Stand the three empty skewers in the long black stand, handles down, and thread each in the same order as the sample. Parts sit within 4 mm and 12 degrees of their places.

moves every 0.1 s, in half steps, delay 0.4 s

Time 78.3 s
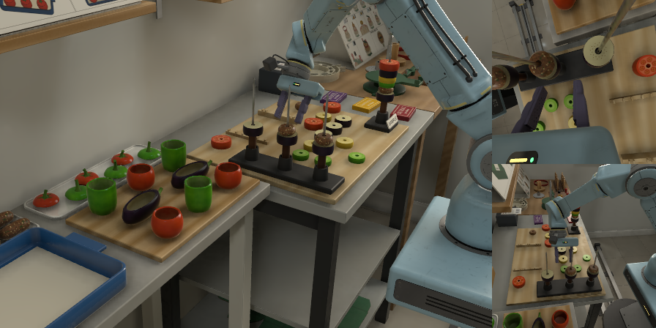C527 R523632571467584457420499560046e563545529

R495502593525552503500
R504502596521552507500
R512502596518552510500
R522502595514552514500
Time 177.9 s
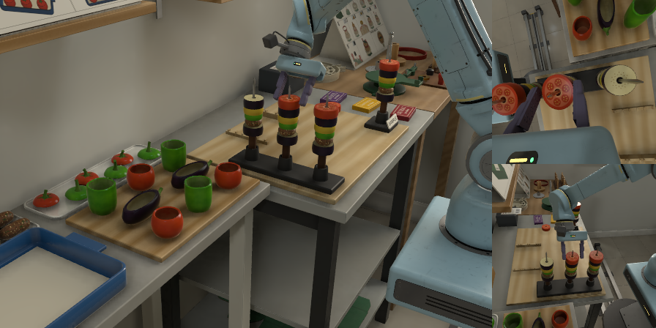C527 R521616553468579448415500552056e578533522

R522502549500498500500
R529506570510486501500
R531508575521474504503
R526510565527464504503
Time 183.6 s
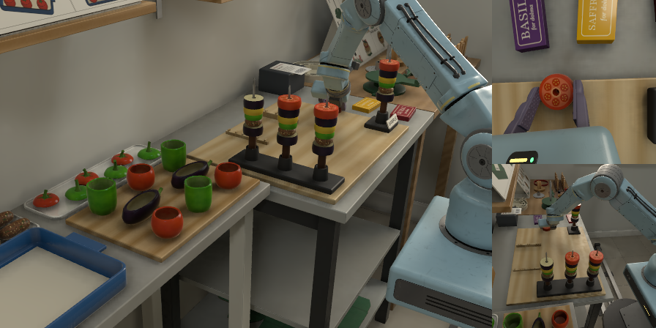C527 R574658653525578557591500459050e575563565

hold
R500500500500500500490
R500500500500500500490
hold
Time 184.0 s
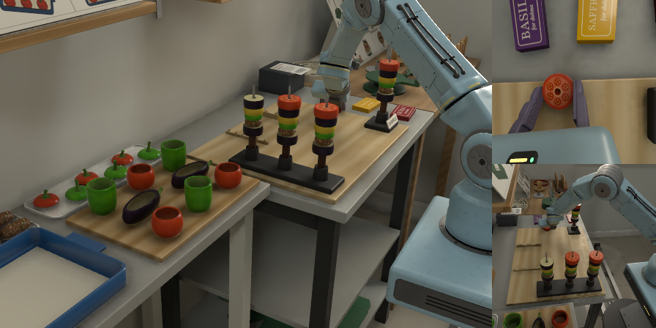C527 R574658653525578557591500459046e575563565

R500500500500500500510
hold
hold
R500500500500500500495
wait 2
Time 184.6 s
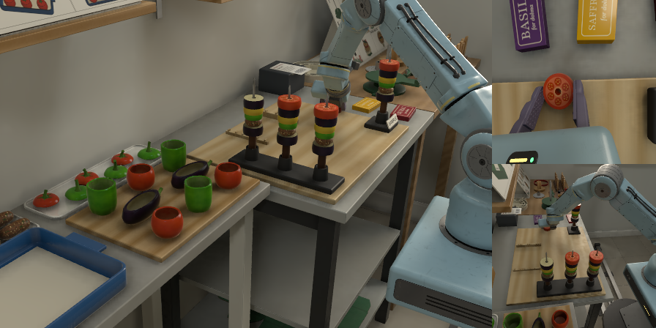C527 R574658653525578557591500459051e575563565

R500500500500500500494
hold
hold
hold
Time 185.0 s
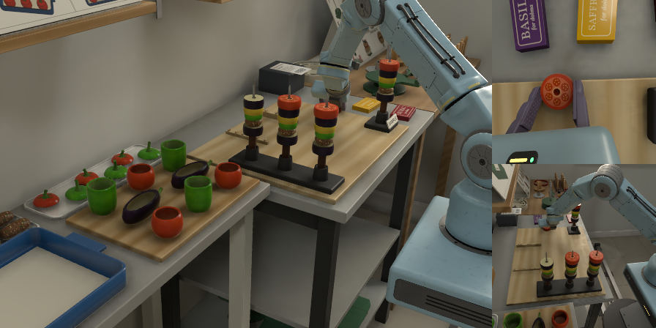C527 R574658653525578557591500459049e575563565

hold
R500500500500500500490
hold
R500500500500500500505
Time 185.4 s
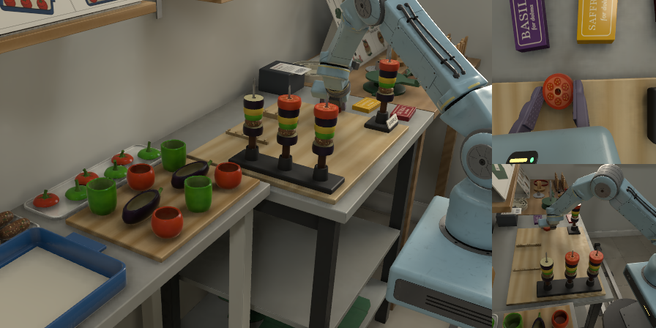C527 R574658653525578557591500459046e575563565

hold
R500500500500500500503
hold
hold
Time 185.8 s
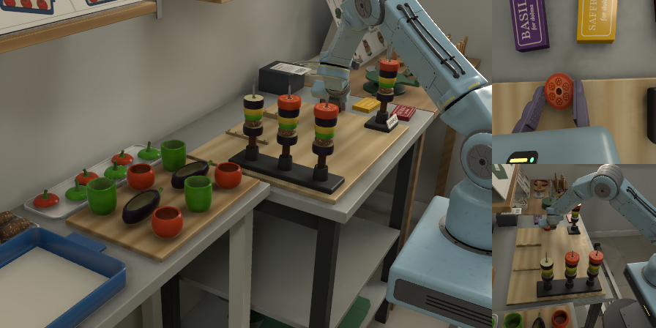C527 R574658653525578557591500459043e575563565

R500500500500500500497
hold
hold
R500500500500500500496
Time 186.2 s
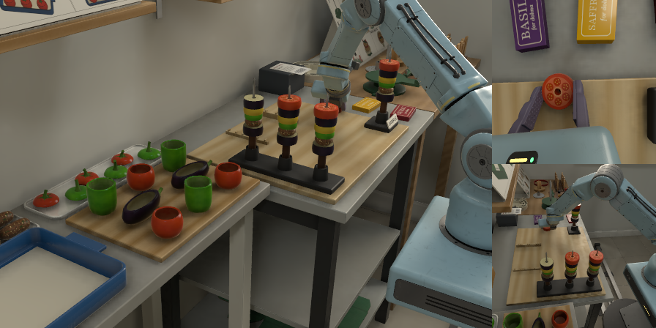C527 R574658653525578557591500459047e575563565

R500500500500500500490
R500500500500500500510
hold
hold
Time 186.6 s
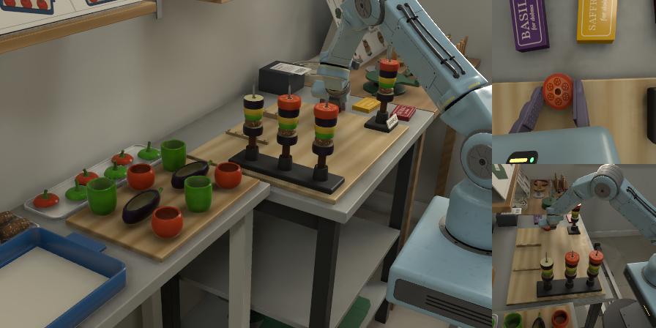C527 R574658653525578557591500459045e575563565

R500500500500500500493
hold
hold
hold
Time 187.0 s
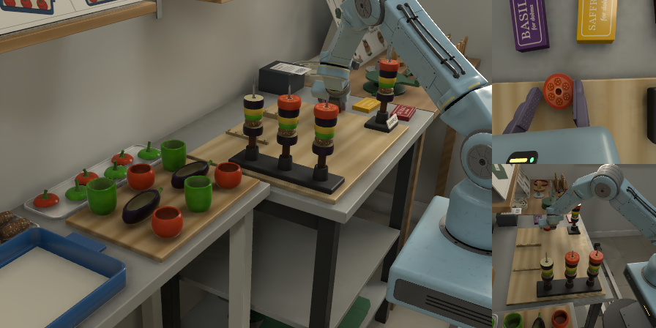C527 R574658653525578557591500459055e575563565

R500500500500500500496
hold
R500500500500500500496
R500500500500500500509
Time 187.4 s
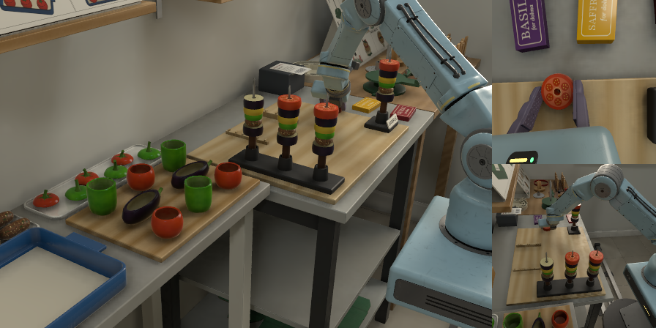C527 R574658653525578557591500459048e575563565

R500500500500500500510
hold
R500500500500500500494
hold
